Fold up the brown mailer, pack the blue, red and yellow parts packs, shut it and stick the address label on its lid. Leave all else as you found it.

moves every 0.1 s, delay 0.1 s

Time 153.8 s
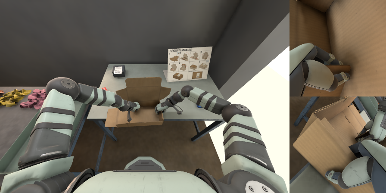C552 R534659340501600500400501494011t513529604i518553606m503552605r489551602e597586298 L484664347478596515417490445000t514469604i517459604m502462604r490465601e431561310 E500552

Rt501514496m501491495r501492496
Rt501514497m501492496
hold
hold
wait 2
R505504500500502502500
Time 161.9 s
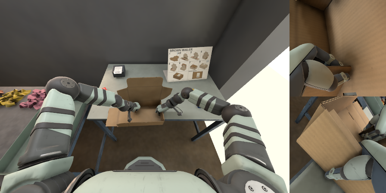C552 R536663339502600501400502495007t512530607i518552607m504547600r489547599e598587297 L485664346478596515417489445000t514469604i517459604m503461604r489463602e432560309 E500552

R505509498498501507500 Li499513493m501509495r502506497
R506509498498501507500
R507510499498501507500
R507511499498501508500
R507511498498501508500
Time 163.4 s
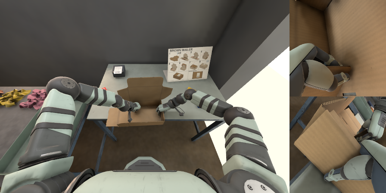C552 R536662339491600499401491495009t511526607i518552607m502544599r489544599e600588295 L485664345478596515417490445000t514469604i516459604m502461604r491463601e432560309 E500552

R503491500500502497500t501510498 L496508498r499502497
L495509498
R504497500 Lt503472486i501513493r498499500
hold
R505499501t500510498
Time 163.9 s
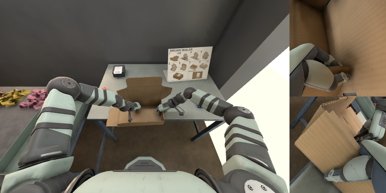C552 R536661339495600499400495495009t511527607i518552607m501545600r489544599e600588295 L486664346479596515417490445000t514469604i516460604m502461604r491462601e432560309 E500552

hold
hold
hold
R504501500
R504504500500501500500
R504506500500500500500
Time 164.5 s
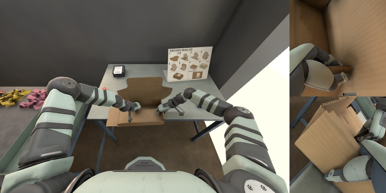C552 R536661339495600499400495495009t511527607i518552607m501545600r489544599e599588295 L486664346479596515417491445000t514469604i516459604m502461604r490462601e432560309 E500552

R503506500
R503507500
R504508500500501499500
R505510500500501498500
R505512500
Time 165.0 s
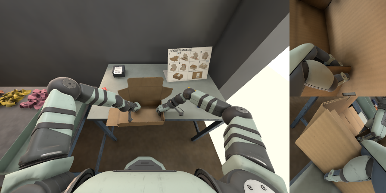C552 R536663340495600500400495494009t511527607i518552607m502544599r490544598e599589296 L485665346478596516417490445000t513469604i516459604m502461604r490462601e432561310 E500552

R505514500499502498500
R506515500499502498500
R506515499499501498500 Lm502508496r500503499
R506515499
hold
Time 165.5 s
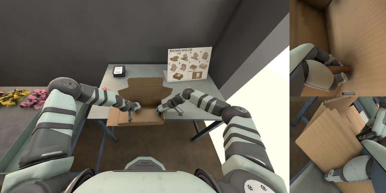C551 R536663341496600501400496494009t511526607i518552607m502544598r490543597e598589298 L486665347479596516417491445000t513469604i516459604m504460604r490462601e433561310 E500552

hold
R506512500495502499500
R506508501491502499500 Lr501504498
R506505501490502500500
R505502502489502500500
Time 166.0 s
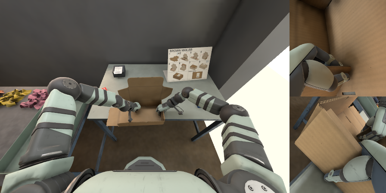C552 R536663340497600495400496494010t511526607i518552607m502544598r490543597e596588299 L486665347478596516417490445000t514469604i516460604m505460604r489462601e433561310 E500552

R505499502489502500500
R505497502489502500500
R504499501
R504503500496502500500
R504506499497502500500
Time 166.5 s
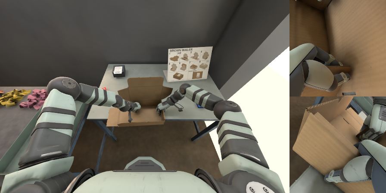C552 R536662340497598482400496495010t510526607i518552607m502544599r490543598e590586302 L486665346478596515417490445000t514469604i516460604m505461604r489462601e433560309 E500552

R505508499
R505510499
R505513499
R506515499496502500500
R506516499495502499500
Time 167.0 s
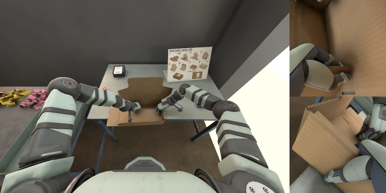C552 R536662341496598483400495495010t510525607i518552607m502543598r490542597e589587303 L485665347478596516417490445000t514469604i516460604m505461604r489462601e433561310 E500552

R507517499
hold
hold
R507511498496502499500t500509499m501495497r501496498
R507506498498502498500t500503500m500498499r500499499
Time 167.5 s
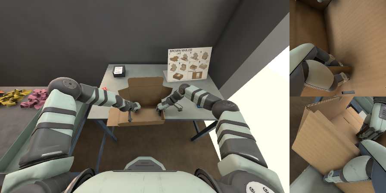C551 R536662342497599484400496495010t511524607i518552607m502543598r490542597e589587304 L485665347478596516417490445000t514470604i516460604m505460604r489462601e433561311 E500552

R507501498498501498500t500499500m500500499r499500500
R507496498499501498500i500501500m500500499r500500499e505500497
R507496499500501499500t500498500i500502500m500499499r501499499
R506497500501501499500t500497500m501498499r501498499
R506498500501501499500t500496500i500504500m501499499r501498498
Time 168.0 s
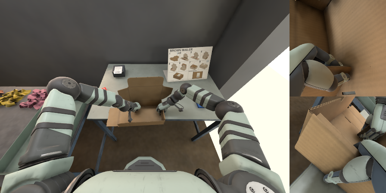C552 R537661340500599485400499495015t510524607i518553607m500548600r489548599e591586301 L485664346478596515417490445000t514470604i516460603m505461604r489462601e432560309 E500552

R506498500501501499500t501495498i500505499m500505500r500504500
R507499500502501499500t502494498i500506499m500511502r500510501
R506499500t502496498i500505499m502515503r500510502
R506499501502501499500t501499499i500502500m502516503r501512502
R505500501i500499500m504511502r502510501
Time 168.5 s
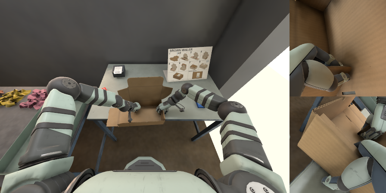C552 R539660340502599488400501495032t512517605i518561606m501563604r489560601e593585300 L485665346478596515417490445000t514470604i516460603m505461604r489462601e432560309 E500552

R504500500t500502499m502501501r502506500
R503501500500500500500i500496499m501496500r500498500
Ri500495499m500494500r499495500
Rm500496500r499494500
Ri499495499m500496500r500496500
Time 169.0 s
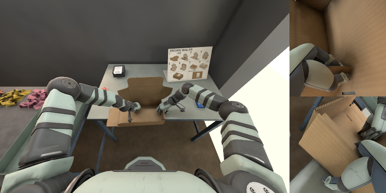C552 R540660340503599490400502494031t512520604i518561606m504565605r489564602e594585300 L485665346478596515417490445000t514470604i516460603m505461604r489462601e432560309 E500552

Ri499495499r500496500
Ri499494499m500497500
R503501500m500497500
R504501500i500495499
R504500500i500495499
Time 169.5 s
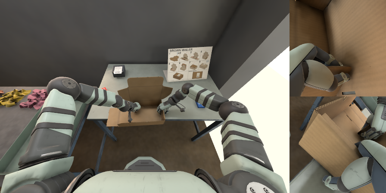C552 R540660340503599490400502494028t512520604i517559605m504560605r489560602e594585300 L485665346478596515417490445000t514470604i516460603m505461604r489462601e432560309 E500552

R505500500m499498500
Ri500495499
Rr500498500
Ri500494499m500497500
hold
R503501500i500493498m500496499r501497500
R502502500
R501503500m501496499r501497499
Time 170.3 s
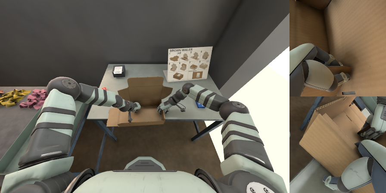C552 R540660340502599490400502494028t512520604i518560605m503560606r489560603e595584300 L485665346478596515417490445000t514470604i516460603m505461604r489462601e432560309 E500552

Rm501496499
Ri500494499r500498499
Ri500494499
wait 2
R502503500
R501504500
hold
R502504499i500496499m499498500
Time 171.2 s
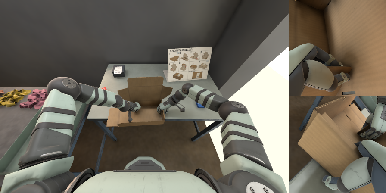C552 R540660341502599490400501494025t512520604i518557605m504558605r490558602e594585300 L485665346478596515417490445000t514470604i516460603m505461604r489462601e432561309 E500552

Rr499500500
Rm499499500r499501500
Ri499497500r500501500
Ri499498500
R503505500m501500500
R502506500
R502508499i500498500
R503509499i500499500
R503509499m500501500
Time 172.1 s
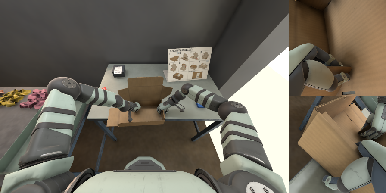C552 R539661341502600490400501494025t512520604i517557605m504558605r490559602e594585300 L485665346478596515417490445000t514470604i516460603m505461604r489462601e432561309 E500552

R504510499i500500499
R505510499
R505511499
R505512498
R505513498i501500500
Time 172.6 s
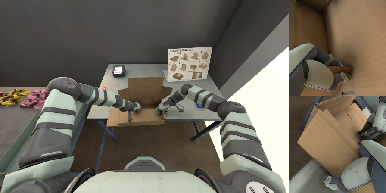C552 R539662342502600492400501494026t512520604i517558605m504559605r490559602e593586301 L485665346478596516417490445000t514470604i516460604m505461604r489462601e433561310 E500552

R505514498
R505515498
hold
Ri500500501
R506514497i499500501
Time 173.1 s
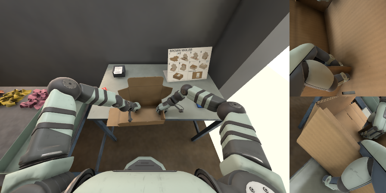C552 R539663342502600493400501494026t512520604i518558605m504559605r490559602e593586301 L485665347478596516417490445000t514470604i516460604m505461604r489462601e433561310 E500552

hold
Rt500501500i499498500m500498500r500499500
R507514497496502498500t500504501i500494500m500495500r500496500
R507514497496502497500i500495500
R507514497496501497500t500504500i500499499m500500499r500501500
R508513497496501497500t500506499i500499499m500501499
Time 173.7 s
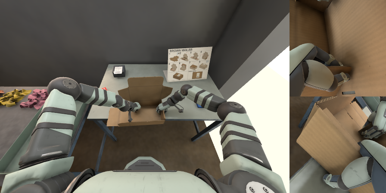C552 R539663342503600493400502494022t512523605i518557606m504557606r490557602e594586301 L486665347478596516417490445000t514470604i516460604m505461604r489462601e433561310 E500552

R508513498496501496500t500506499r500501500
R508513498497501496500
R508513497497501496500t500503500r500500501
Rt500502500m499500500r500500501
R508513497t500502501i500498500r500499500
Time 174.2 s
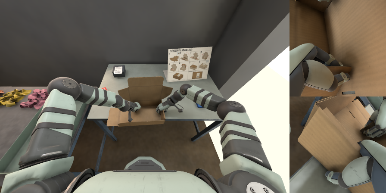C552 R539663342507600493400506494018t513529604i518559606m504560605r490560603e593585302 L486665347478596516417490445000t514470604i516460604m505461604r489462601e433561310 E500552

Rt500503500r500499499
Rt500503500m500499500
Rt500504500i500497499
Rt500504500
Rt500504500r500499500
Rt500502499i500496500
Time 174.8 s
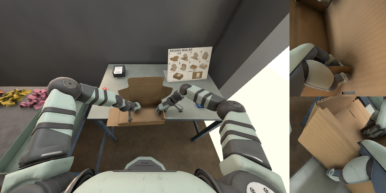C552 R539663342507600493400506494014t513534605i518560606m503561605r489560602e593585302 L486665347478596516417490445000t514470604i516460604m505461604r489462601e433561310 E500552

Rt501511495i500490498m500495499r500498500
Rt503522488i499483495m501492497r500496499
R508512497t504527484i499480493m501490497r500495499
R508511497
Rr500496499
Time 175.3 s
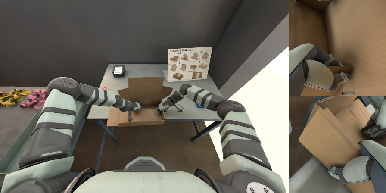C552 R540662342508599493400507494004t513538603i517555605m504556604r489557602e593585302 L486665347478596516417490445000t514470604i516460604m505461604r489462601e433561310 E500552

R507511497496502499500m500494498r500497499
hold
Ri499484494
hold
hold
R507510498
R507509498
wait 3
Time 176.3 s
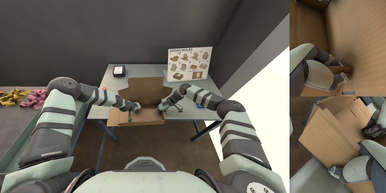C552 R540662342509599493401508494004t513539603i516555605m504556604r489556601e593584302 L486665346478596516417490445000t514470604i516460604m505461604r489462601e433561310 E500552

R507508498
R507507498
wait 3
Rt503520489i501487496m500495498
Rt503516492i501489497m500496499r501498500
Rt502514493i501491497m500497499r501499500
Rt502512495i500491498m500498499
Rt502510495i500492498
Rt501509496r500499500
Ri500493498
Rt501508497m500498500
hold
R506508498t501507497
R506510498i499494498
R506511497
R507512497i500494499
hold
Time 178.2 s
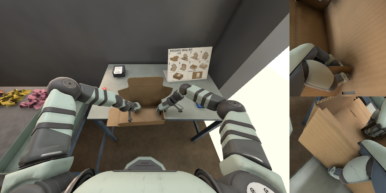C552 R540662342508599493400508494006t513537603i517555605m503556605r490556602e593585302 L486665346478596516417490445000t514470604i516460604m505461604r489462601e433561310 E500552

hold
R507513498
R507514497
R507516497
R507517497
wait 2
R508515497t502516493i499491497m500497499r500498500 L497507499500499498500
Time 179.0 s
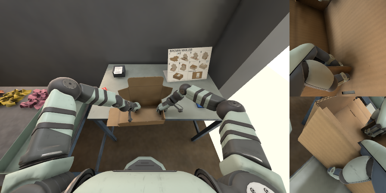C551 R539663343508599494400508494006t513537603i518555605m503556605r490556602e592585302 L485665347478596516417490445000t514470604i516460604m505461604r489462601e433561310 E500552

R508514497t503525486i499485494m500494497r500497499 L497505498502498496500
R507512497t503527485i499484494r500496499 L497503498503498494500
R507511497m500494498 L497502498502499494500
L495501496501506496500
R507511497 L492502495501513499500
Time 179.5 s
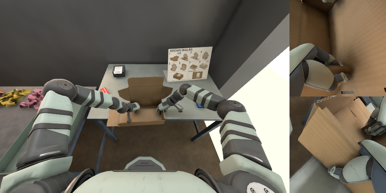C552 R540662342508599493400508494004t513538603i517554605m503555604r490555602e593584302 L485664346485597519417499444000t513469604i516460604m505460605r489460602e428562308 E500552

L490502495500517500500
L489502496500518500500
L488502497500519500500e487502495
L488502498500519500500
L488502499499518500500m499509494r502507497
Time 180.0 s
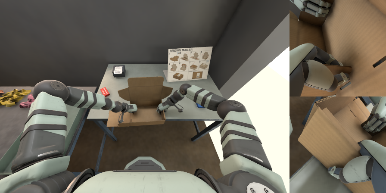C552 R540662342508599493400508494004t513538603i517554605m503555604r490555602e593584301 L481664343493597523404500471000t513469604i516460604m505460605r488460602e422561306 E500552

L488502500499518501500
L488502501500518501500
L488502502500518500500
L488502503500518500500r503508496
L489502503500517500500
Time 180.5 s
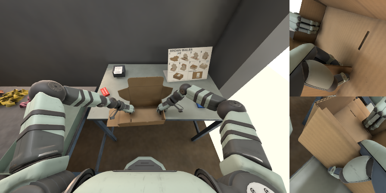C552 R540662342508599493400508494004t513538603i517554605m503555604r490555602e593584301 L476664342502597524400500506000t513469604i516460604m505460604r488460603e421561305 E500552

L492502503500510500500
hold
hold
L498502502499499501500
Lr504509495
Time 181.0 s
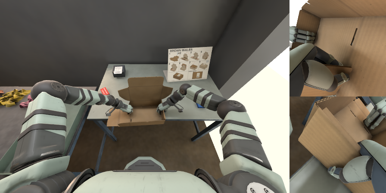C552 R540662342508599493400508494004t513538603i517554605m503555604r490555602e593584301 L474664343506597524403501523000t513469604i516460604m505460604r487460603e422561306 E500552

hold
hold
L501502501500495500500t502485494i500507497m499505497r502505498
L503502501500491500500t499500500i500501500m500501500r499500500
L504502501500489500500t500501500i500499500m500499500
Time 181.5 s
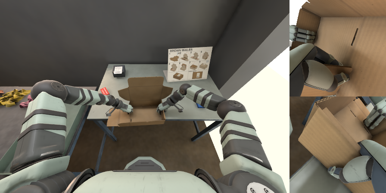C552 R540663342508599493400508494004t513538603i517554605m503555604r490555602e593584301 L474664342505597524402500520000t513470604i516459604m505459605r488460603e422561306 E500552

L505502501500489500500r499499500
L505501501500489500500t501499500i500498500m500499500
L505501501499490500500t501500500i500498500m501498500r500499499
Lt501503499i500494500m501494500r500495500
L503501500500498500500t501507499i500488501m501488501r501489499
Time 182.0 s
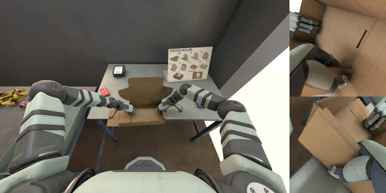C552 R540662342508599493400508494004t513538603i517554605m503555604r490555602e593584301 L476664342501597524400500502003t512474604i516458604m506457605r487457603e421561305 E500552

Lt501511500i501487501m499487501r502482499
Lt500511500i501485502m499491500r502487500
Lt500507501i501486502m499494500
L502497500t500500501i501489502m498498500r501500500
L502481500t500500501i501487502m498495500r500498500
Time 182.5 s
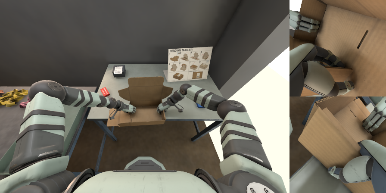C552 R540663342508599493400508494004t513538603i517554605m503555604r490555602e593584301 L476664342501597524400501501029t513485604i517444604m505443605r489441602e421561305 E500552

L502462498t500503500i501486500m499493500r500494500e491471490
L504452490500499499500t500508500i500492500m499490500r500490500e486464484
L506455482499498497500t500510500i500495500m500489500r500489500e484469482
L509469478498495492500t500511500i500495500m500489500r500489500
L513482477498492488500t500509500i500495500m500491500r500491500
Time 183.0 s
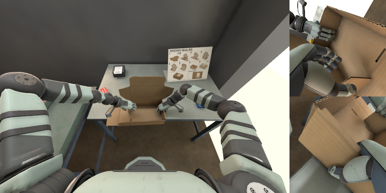C552 R540663341508599492400507494004t513538603i517554605m503555604r490555602e593585301 L478645337504597523400504499050t513492605i518428606m503431605r489430602e415547299 E500552

L515491476498491486500t500505500
L516495477498491485500t500501500
L516497478497491485500
L516496478497491485500
L516496478498491485500
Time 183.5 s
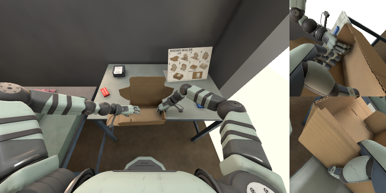C552 R540663341508599492400507494004t513538603i517554605m503555604r490555602e593585301 L486640325525594521406529481061t513498605i518424606m503424605r489423602e405552293 E500552

L516497478498490485500
L516499478498490485500
L516503479497491486500
L513519485497493490500
L509532493498495494500t505501500
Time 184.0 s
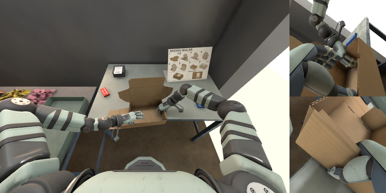C552 R540663342508599493400508494004t512537604i517552604m503554604r490555602e593584301 L494640314545586524422551464060t509497604i518424606m503424605r489423602e399566291 E500552

Rt505529483 L506526501498498499500t506502500
L503512506497500502500t508504500
L503500511498500503500t507504500
L502498512499500503500
L500498513499500503500t500501500
